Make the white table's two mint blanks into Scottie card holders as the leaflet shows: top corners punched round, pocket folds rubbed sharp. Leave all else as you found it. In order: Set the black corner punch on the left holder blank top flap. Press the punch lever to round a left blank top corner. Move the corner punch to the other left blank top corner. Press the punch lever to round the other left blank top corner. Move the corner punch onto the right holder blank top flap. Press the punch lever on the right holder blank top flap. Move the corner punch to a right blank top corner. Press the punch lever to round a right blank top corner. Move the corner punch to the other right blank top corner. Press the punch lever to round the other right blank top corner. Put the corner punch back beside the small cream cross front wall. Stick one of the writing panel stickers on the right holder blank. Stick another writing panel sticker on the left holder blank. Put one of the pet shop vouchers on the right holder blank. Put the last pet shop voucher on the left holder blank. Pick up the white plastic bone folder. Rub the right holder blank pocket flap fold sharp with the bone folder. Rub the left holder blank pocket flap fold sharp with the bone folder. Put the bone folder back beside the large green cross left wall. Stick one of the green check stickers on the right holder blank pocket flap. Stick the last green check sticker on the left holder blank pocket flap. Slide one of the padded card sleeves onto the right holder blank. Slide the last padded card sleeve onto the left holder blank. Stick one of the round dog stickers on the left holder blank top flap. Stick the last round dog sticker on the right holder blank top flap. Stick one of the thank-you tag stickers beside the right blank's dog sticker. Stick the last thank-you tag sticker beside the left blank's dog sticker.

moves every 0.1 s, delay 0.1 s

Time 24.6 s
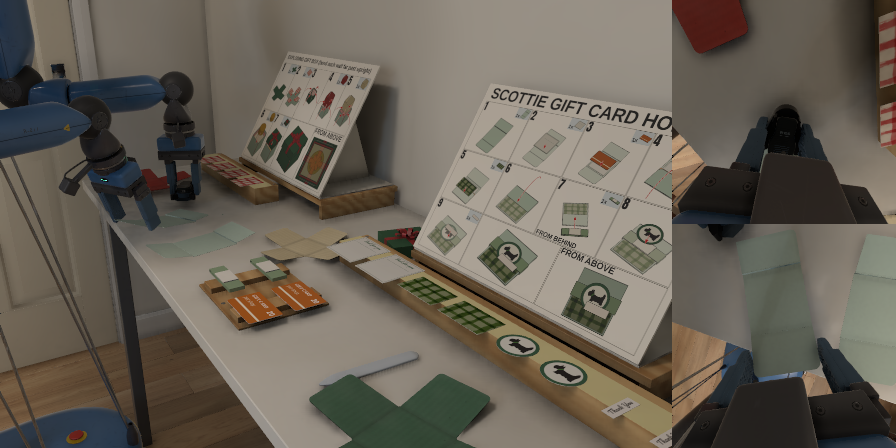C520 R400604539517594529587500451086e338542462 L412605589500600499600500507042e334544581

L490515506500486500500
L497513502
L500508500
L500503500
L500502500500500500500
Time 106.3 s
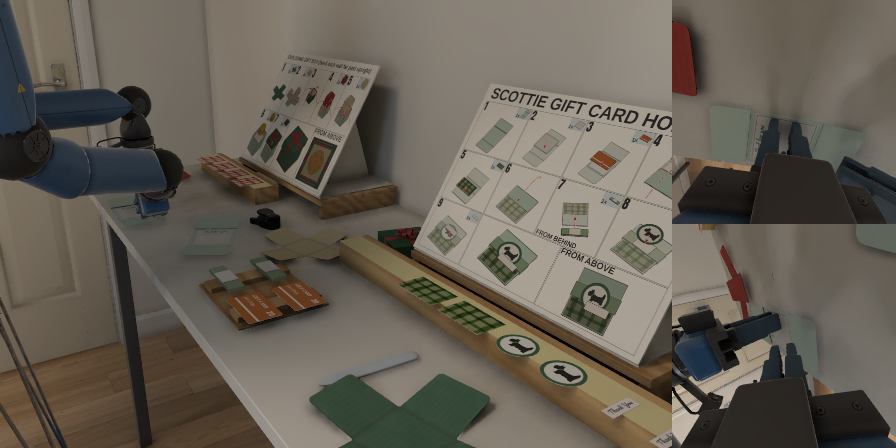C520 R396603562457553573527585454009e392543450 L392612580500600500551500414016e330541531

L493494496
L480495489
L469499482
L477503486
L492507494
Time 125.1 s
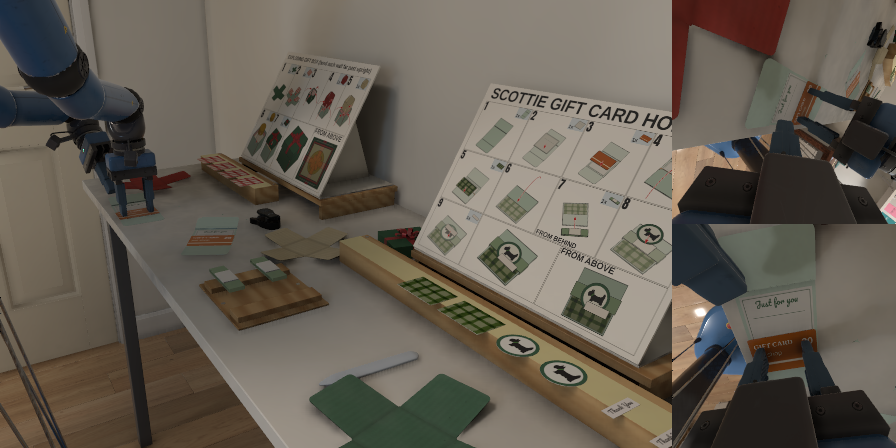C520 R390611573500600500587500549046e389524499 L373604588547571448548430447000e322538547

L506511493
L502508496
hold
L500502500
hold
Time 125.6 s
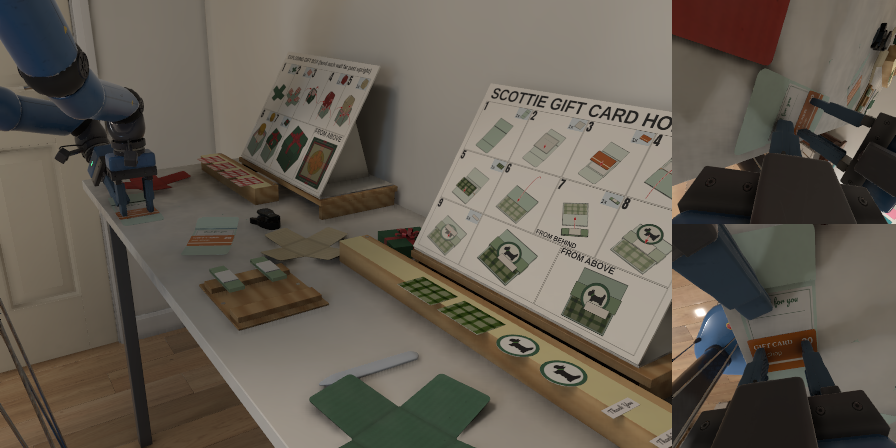C520 R390611573500600500587500549046e389524499 L379610585549569447547428449000e324538548

hold
R499503500
R499503502500501500500
R498503504
R497503506
R497503507500501500500
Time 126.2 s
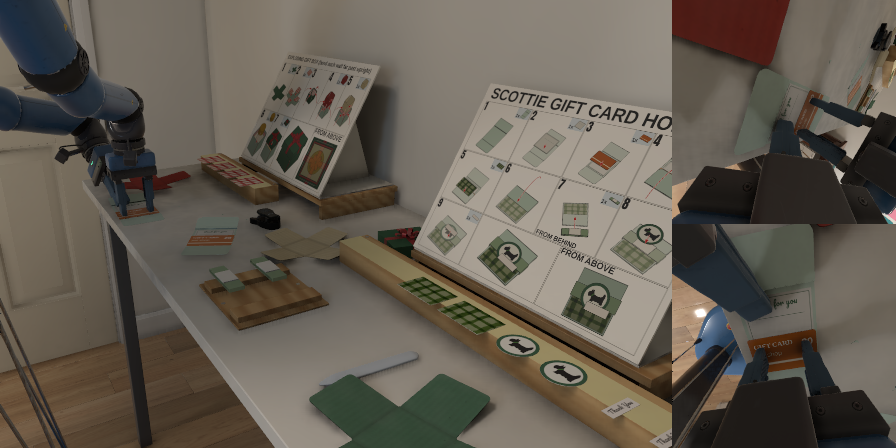C520 R389611574500600500588500548046e389523500 L379610585549569447547428449000e324538548

R497503507
R497503506501501501500
R498503504
hold
hold
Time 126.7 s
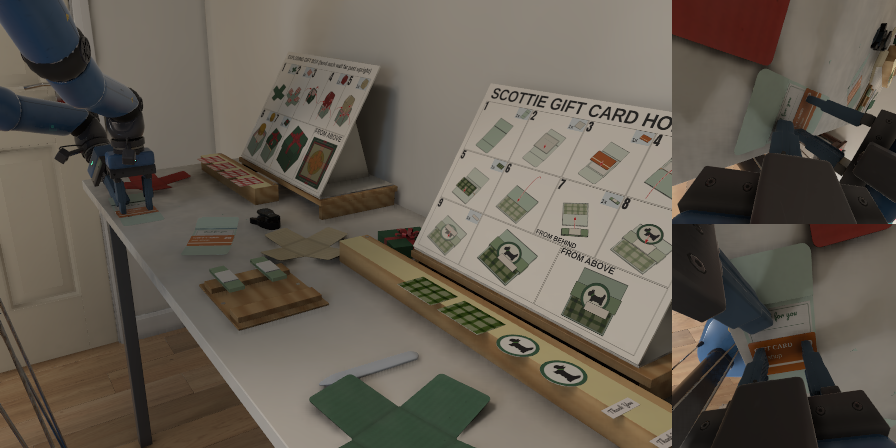C520 R388611577500600500589500547046e388519505 L379610585549569447547428449000e324538548

hold
R498503504
R497503506
hold
R499503502
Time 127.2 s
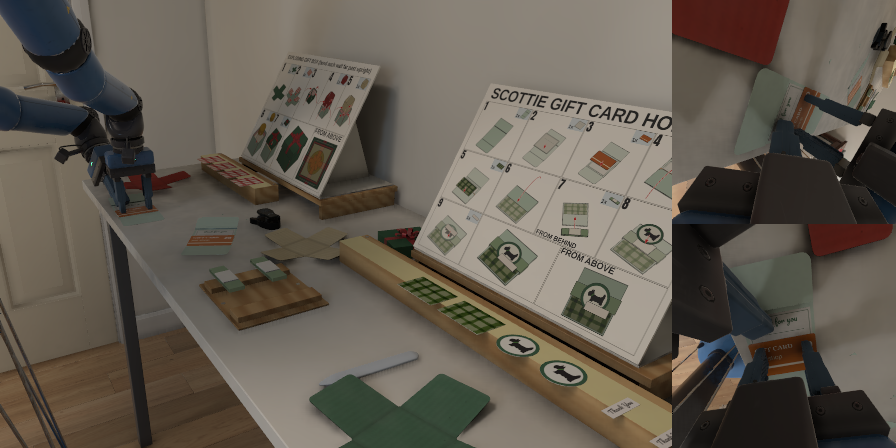C520 R387611578500600500589500547046e388516508 L379610585549569447547428449000e324538548

hold
R500502500
hold
hold
R501502498 L500501499500499500500
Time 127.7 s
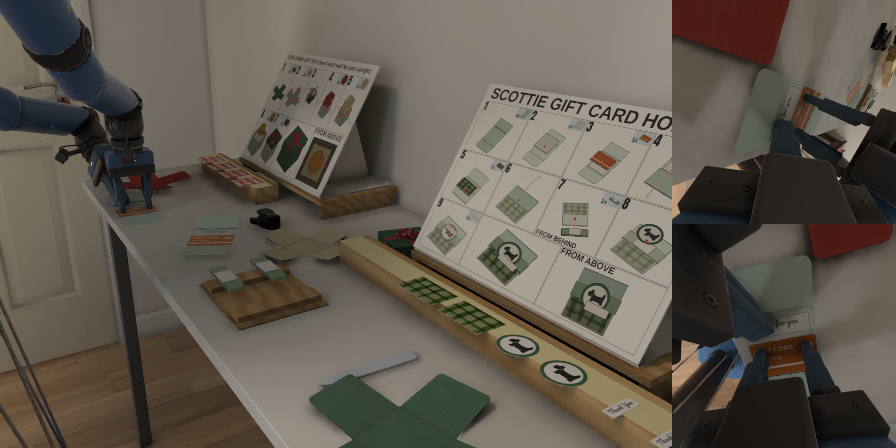C520 R387611579500600500589500547046e388515508 L379610585549569447547428449000e324538548

R501502496500499500500 L501501497
R502502493 L502501494500499500500
R503502491499499500500 L503501491500499501500
R504502491500498500500 L503500491500498501500
R504502492 L503500491
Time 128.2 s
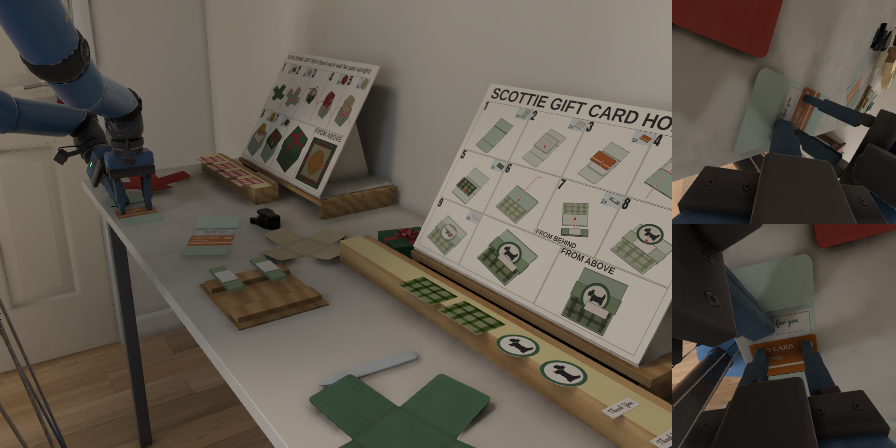C520 R388611577500600500588500548046e388519504 L379610583549569448548428450000e323539545

R503502493500499500500 L502501493500499500500
R502501496 L501500496
R501495497 L500497498
R501489498 L500492501
R500491500 L497484504
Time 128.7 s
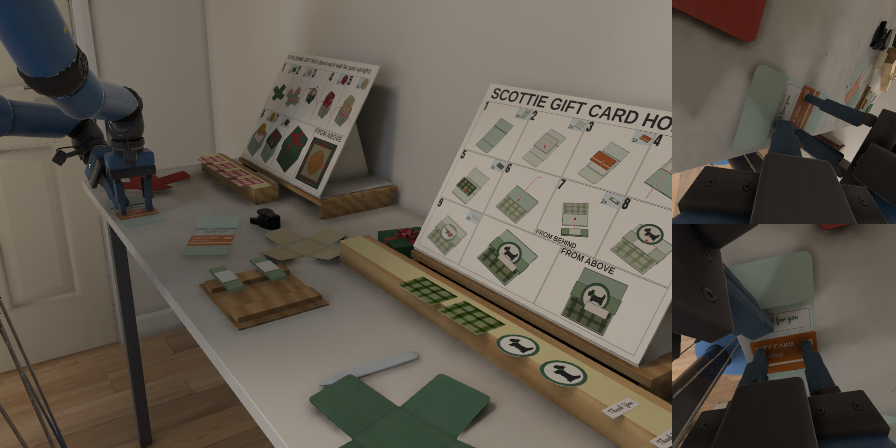C520 R389610574500600500587500549046e389524498 L380609580550569449549428451000e322540541

R500497500 L493478506
L493480506
L494486505
L497493503
hold
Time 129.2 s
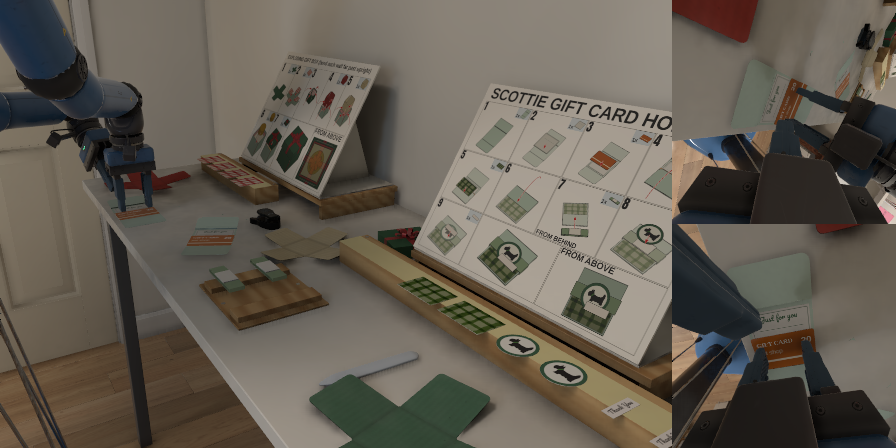C520 R389608574500600500587500549046e389525497 L377600583550570449549428451000e320541540

hold
hold
hold
hold
R506490493500502500489
R513480484500505500500
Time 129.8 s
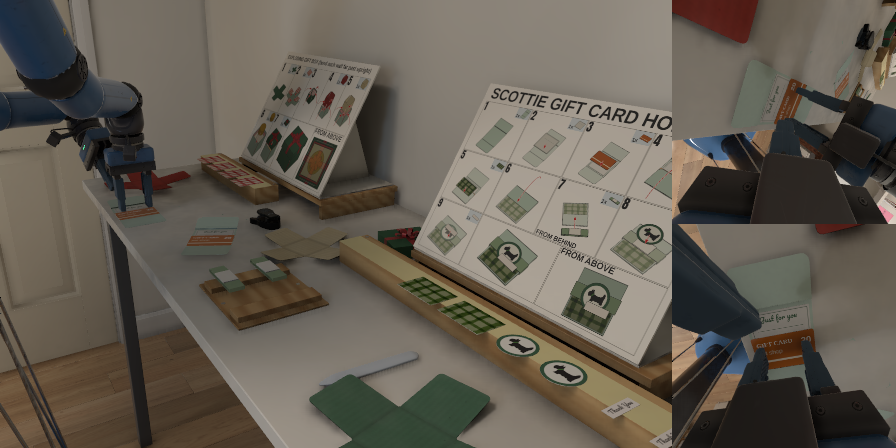C520 R389608573500600500587500549046e389525498 L377600583550569448549428451000e321541540

R523477470500509500500
R532479459500512500500
R538487452500514501500
R540495450500515501500
R540500450500515500500
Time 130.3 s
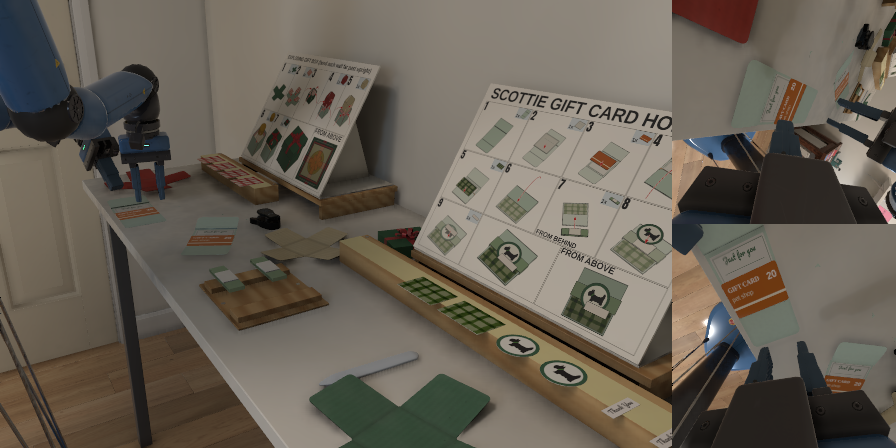C520 R405598554499600501595500530035e393537477 L377600583550569448549428451000e321541540

R540501450499515499500
R541500449499516500500
R541500449500516500500
R541501449500515499500
R541501449500515499500 L500499500
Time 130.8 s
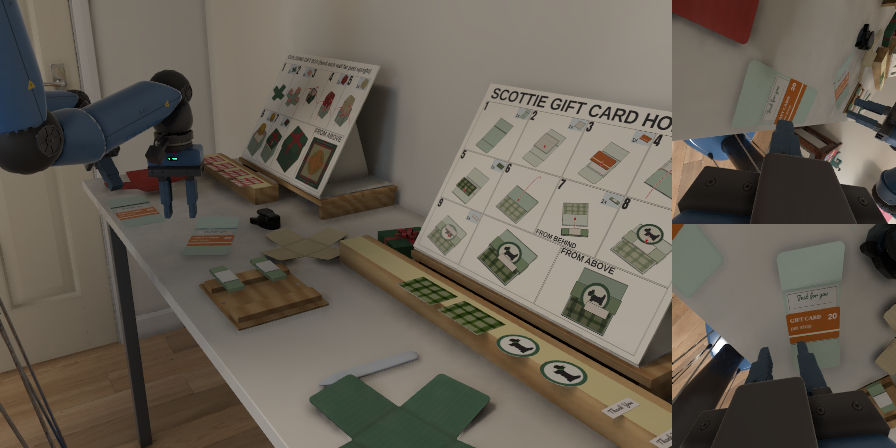C520 R427598527499600502600501502035e394543454 L377600583550569448549428451000e321541540

R541500448500516500500
R541500449500516500500
R541500449499515499500
R540500449499515499500
R540501449500516499500
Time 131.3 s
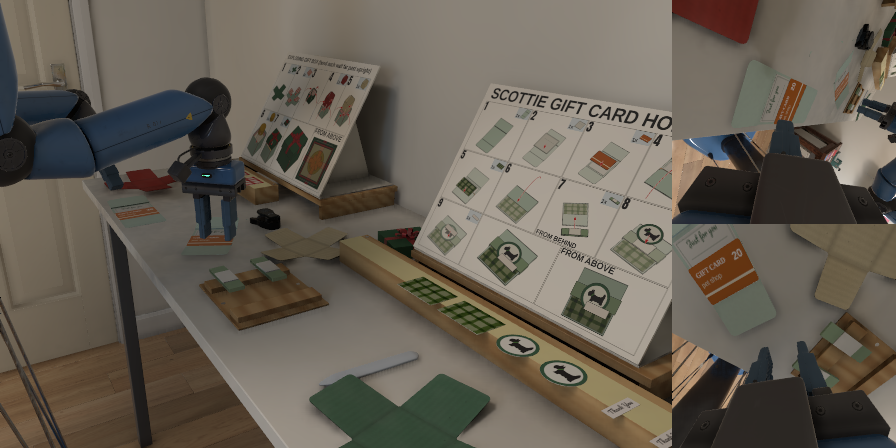C520 R447597501500600503597501476035e390544444 L377600583550569448549428451000e320541540

R541501449500516499500
R541500449499515499500
R541500450499515499500
R541500449500516499500
R542500449500516499500
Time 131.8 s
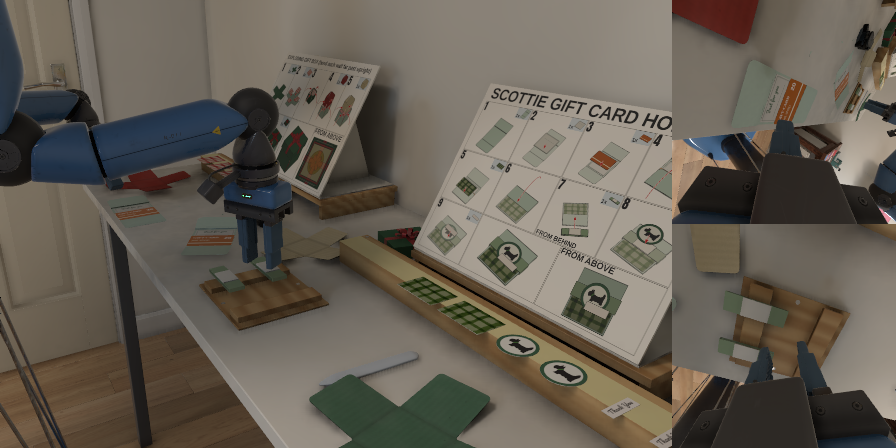C520 R471598471501600504584501446035e394544444 L377600583550569448549428451000e320541540

R541500449499515499500
R541500448499515499500
R541499448500516499500
R541499449500516499500
R541498449499515499500
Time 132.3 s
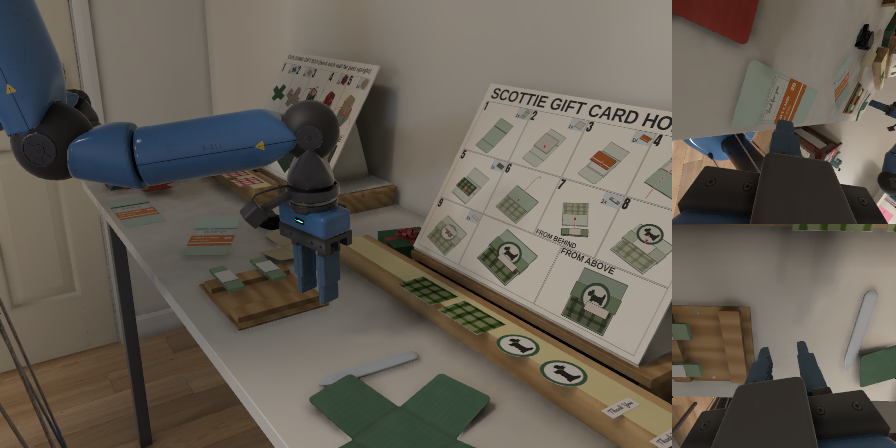C520 R494598443503600504565501424035e410541442 L377600583550569448549428451000e321541540

R540497450499515499500
R532497459499512500500
R523497471499509500500
R512498484
hold
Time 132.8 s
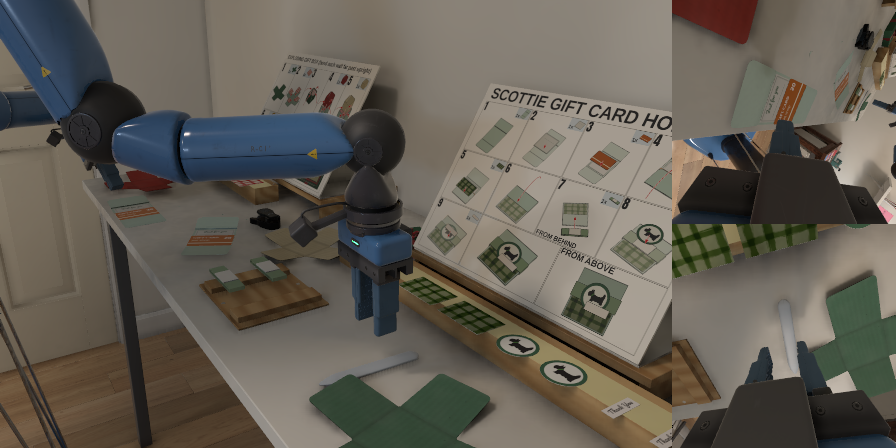C520 R511596422504600503546501411035e429534435 L377600583550569449549428451000e321541540

R500499500500500499500
hold
R500501500
R503507501
R507513503
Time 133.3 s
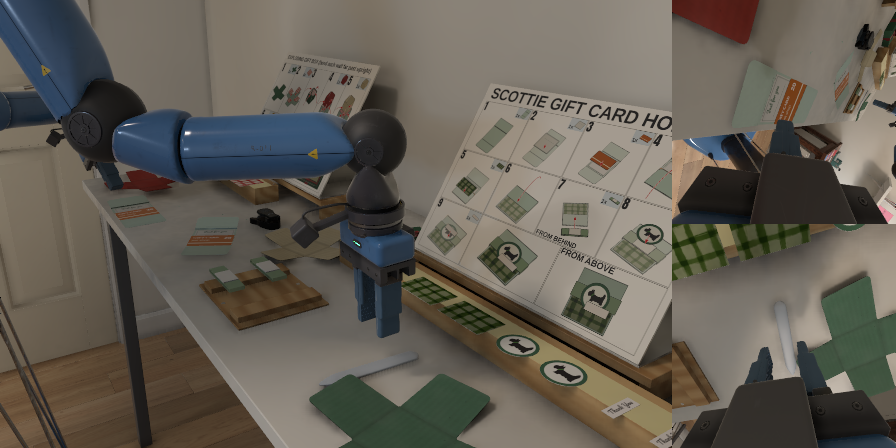C520 R511597422505600503546500411035e429534434 L377600583550569448549428451000e320541540

R510521505
R512526506
R510524505500501499500
R506518503
R502511501
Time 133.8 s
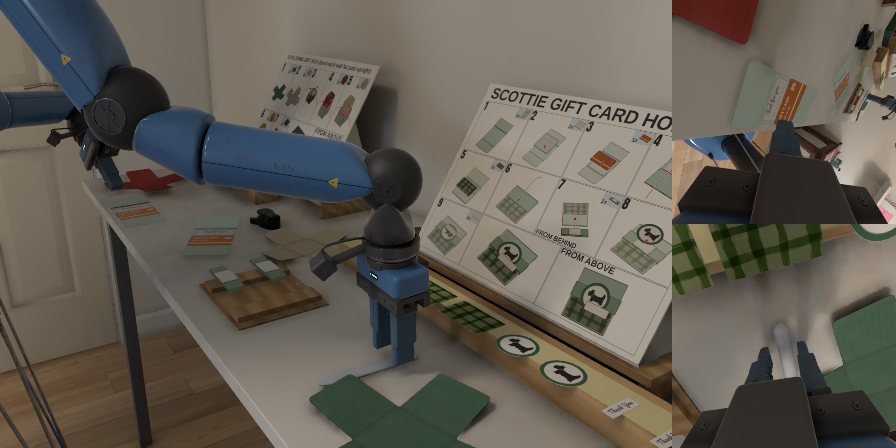C520 R516608424505600503546500411035e436530434 L377600583550569448549428451000e321541540

R501505500
R500502500
hold
R500500500500500500474
hold
hold
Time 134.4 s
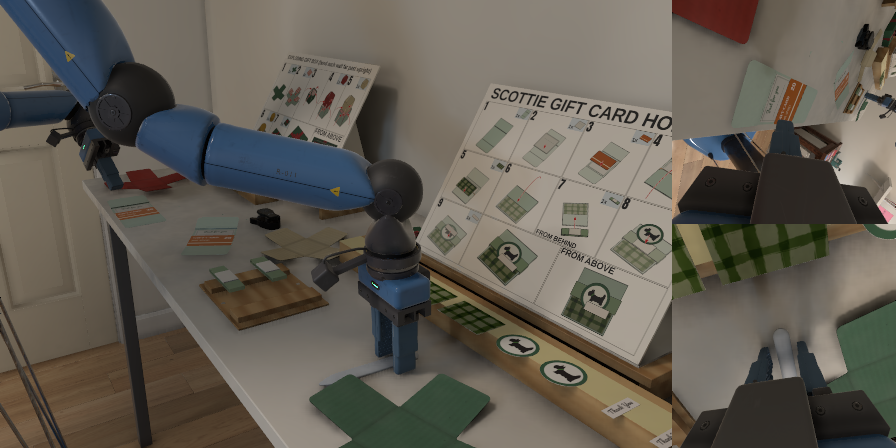C520 R517611424505600503546500411035e438529434 L377600583550569448549428451000e321541540

hold
hold
hold
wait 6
R496500505 L507491496503507498500
R492498509 L516481492507516497540
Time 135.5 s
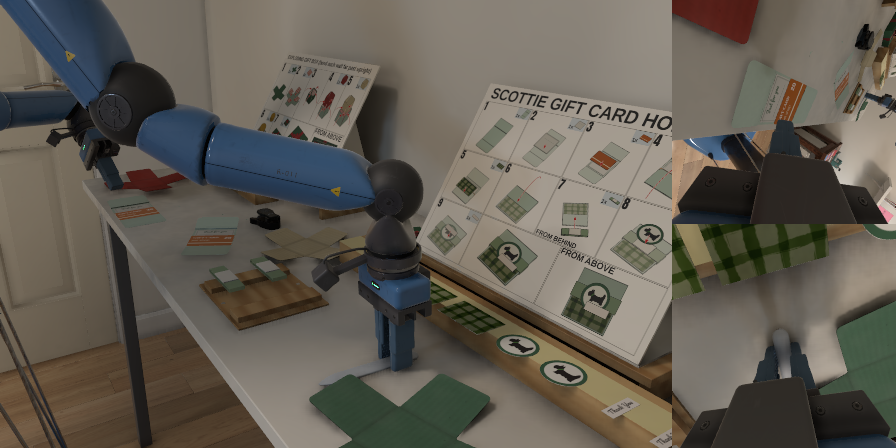C520 R517611424505600503546500411020e438529434 L377599583550570448548428450000e321541540

R493493508 L525476489511525496540
R495487505500499500500 L531477486514532495540
R488477511500496501500 L533485484515535494540
R479470519500494501500 L534495484514535494540
R468475529499492501500 L534502484514535494540
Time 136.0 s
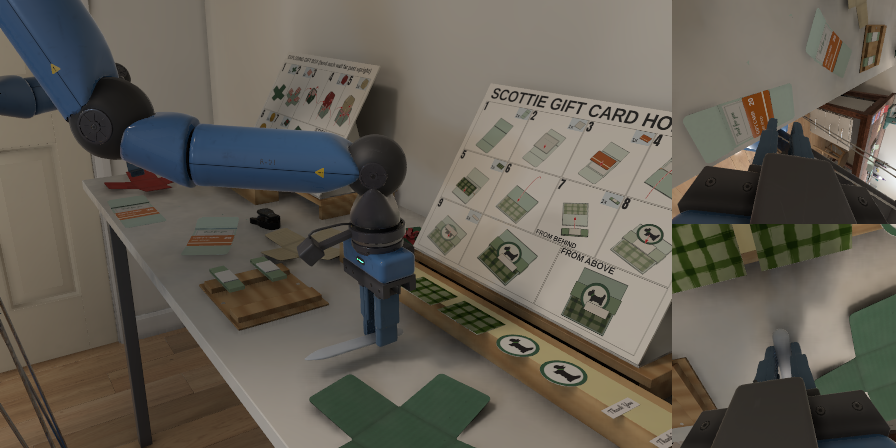C520 R511603430505600503549500413020e431534437 L393589575526579445504442419026e329539543

R459485536499490501500 L533505485515535493540
R455493540500488501500 L532506485515535493540
R454498541500487501500 L533506485515535494532
R454501540500488501500 L534507485515535494500
R454501540500488501500 L534507484515535494500
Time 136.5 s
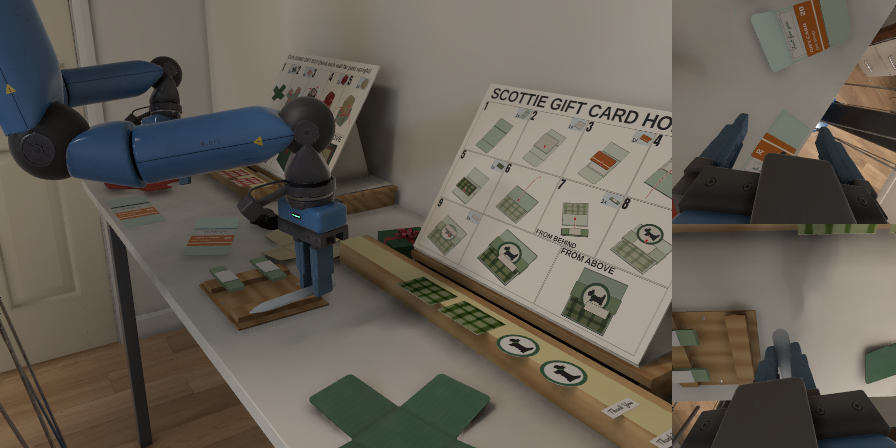C520 R491597449504600502564499423020e409542443 L409592568504590457448466422091e344534543

R454501541500488501500 L533507484515534493500
R454500541500488501500 L533507484515534493500
R453500542500488501500 L533507485515535493500
R453500542500487501500 L532507485515534494500
R454500541500487502500 L527508488512527495500
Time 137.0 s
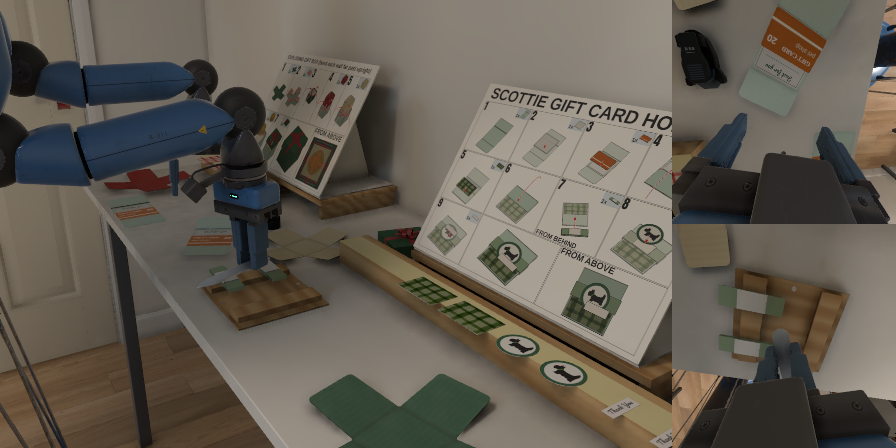C520 R466597471503600501580498440020e389544442 L428597559496599486406492468094e357530537

R455501541500488502500 L519508491509519496500
R455503541500488501500 L510505495505510497500
R457505539500489501500
R467507530500492501500
R477510520500494501500
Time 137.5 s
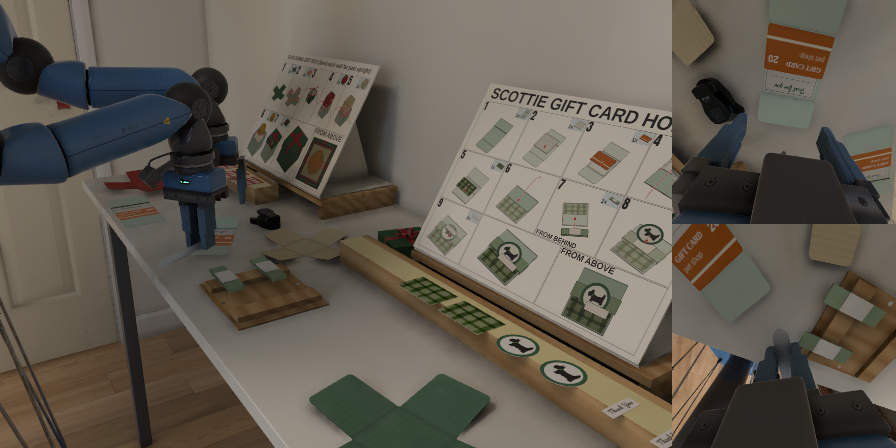C520 R441598493501600500591499459020e384544437 L437600555500600501400500498094e362528532

R489507510
R497502503501499501500
hold
R500500500
R500501501 L499501500
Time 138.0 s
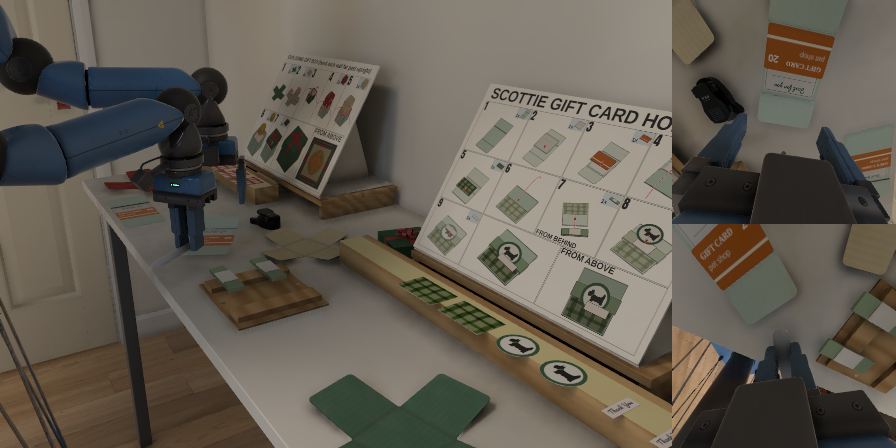C520 R435601499500600500593500464020e384544437 L437600555500600500400500498094e361528532

R500506501 L499507500
R500513501 L499515500
R500518502 L500520500
R500520503 L500522500
R500516504 L500517500
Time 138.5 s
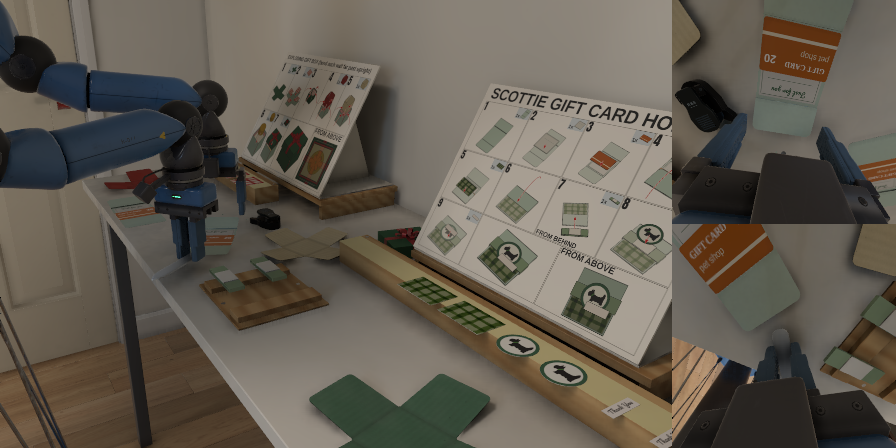C520 R435606499500600500593500464020e385544437 L437606555500600500400500498094e363527533

R500510505 L500509500499500500488
R499504508 L500504500
R499501511
R499500511
R500501508
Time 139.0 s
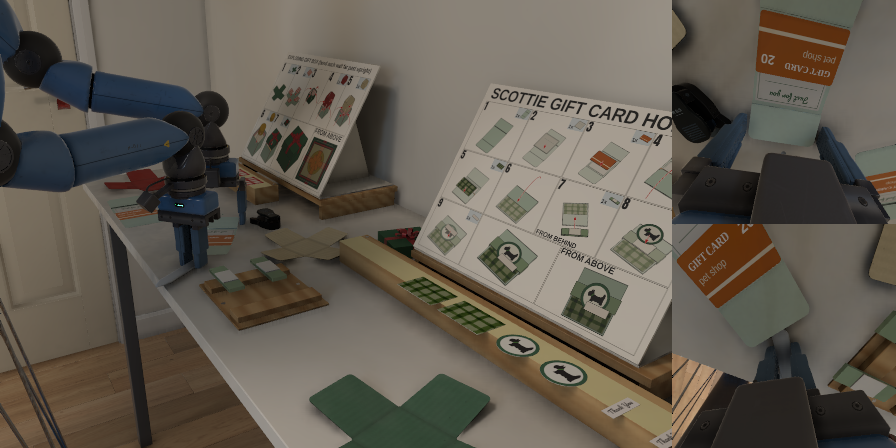C520 R435611504500600500593500464020e387544440 L437611555500600499400500498092e365525534

R500501504
hold
L500500500500500500496
R500500500
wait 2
R500494503502499499500
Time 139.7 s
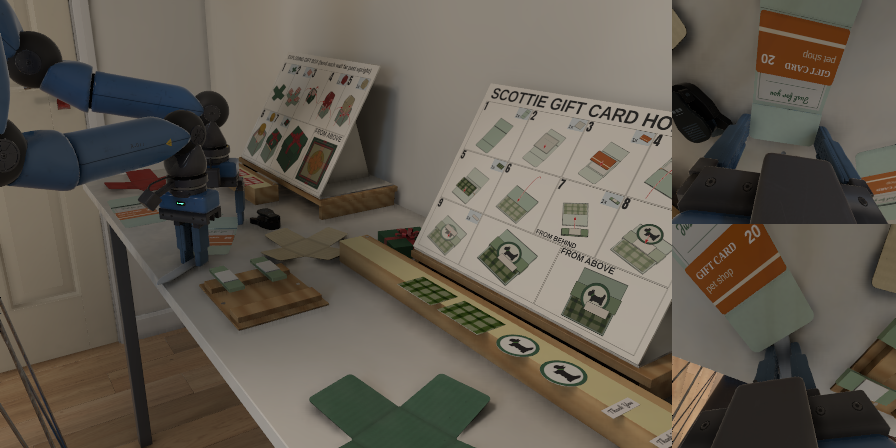C520 R435611505500600500593500464020e388544441 L437611555500600499400500498085e365525534

R500487507504499498500
R499483514503500499500
R499482521502500499500
R499488527 L499500499500499500500
R500497529500500500500
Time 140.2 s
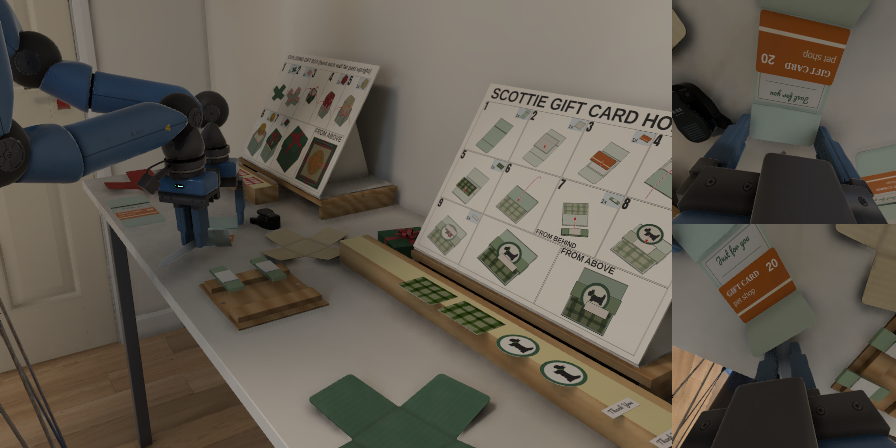C520 R435604513503600505594499465020e389544442 L437611555500600500400500498085e365525534

R502507524498500501500 L500500500
R505513516497500502500
R513512504496500502500
R520508495496500501500
R519506493
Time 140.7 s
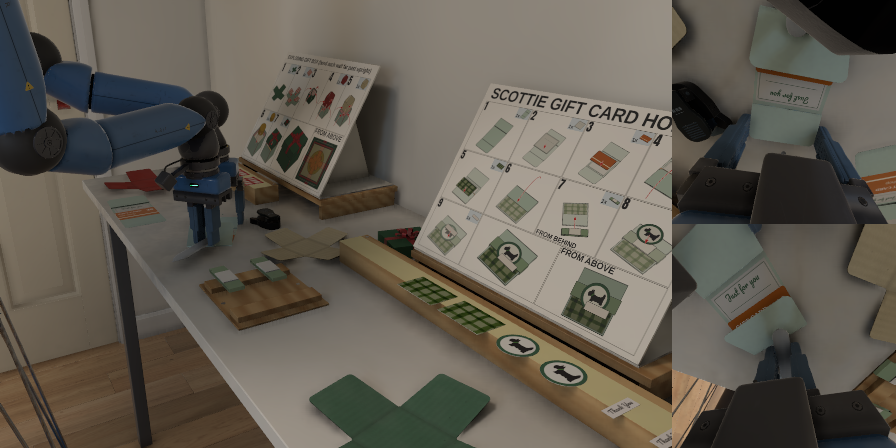C520 R439608521500600499594500465020e396543453 L437611555500600500400500497085e365526533

R515505494499500500500
R509505496
R503504498
R497503499
R492503499
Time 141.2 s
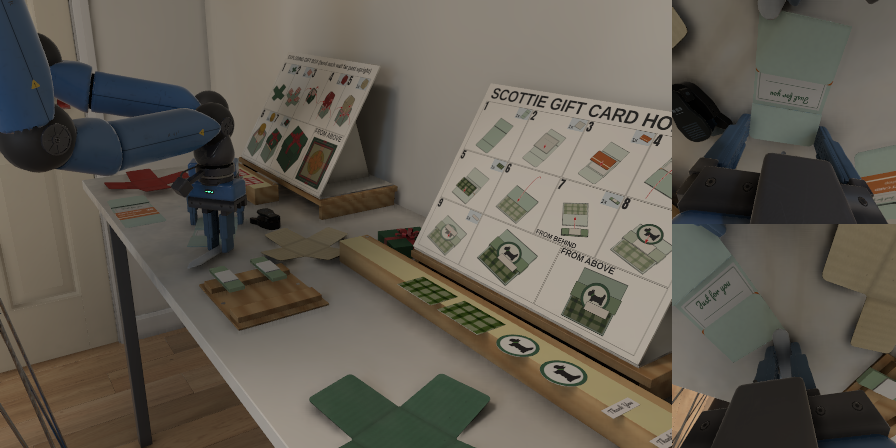C520 R444611519500600498594500465020e398542455 L437611555500600500400500497085e365525533

R486503499499500501500
R482503498
R479503498
R479503498
R480503498
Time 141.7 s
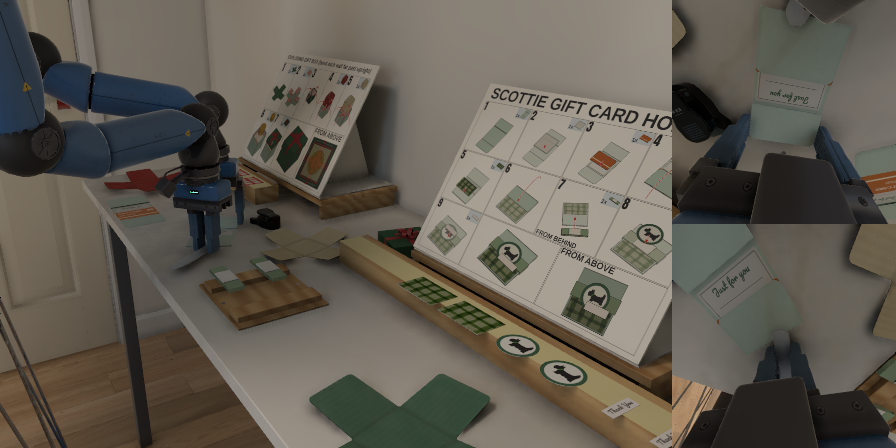C520 R437611519500600499594499465020e395543452 L437611555500600500400500498085e365526533

R480502498
R480502498
R481502498
R485502499
R490502499
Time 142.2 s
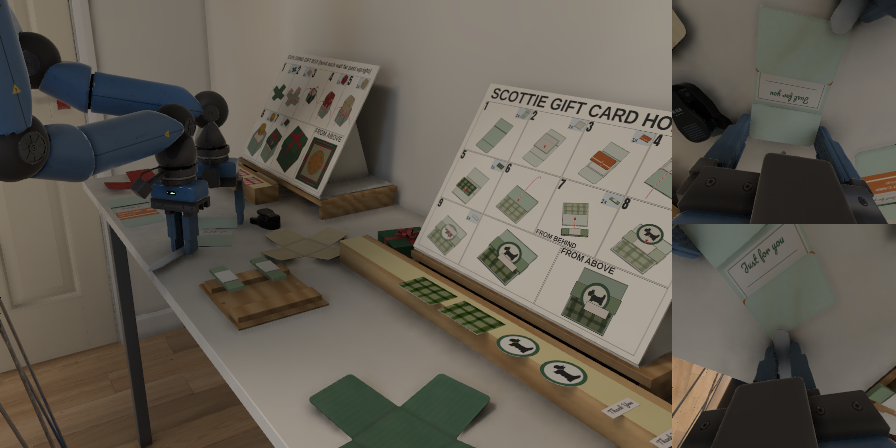C520 R427611518500600498594499465020e392544448 L437611555500600500400500498085e365526533

R497502499
R505502499
R512502500
R517502500
R519502500
